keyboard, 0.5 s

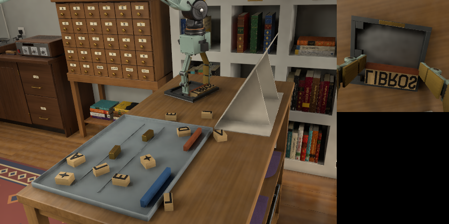R 100 500 1401, 0 100 0, 69 0 72, 135. Camera 533, -2 41 91, 100 6 0

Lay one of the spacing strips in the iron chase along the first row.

> d1 z15
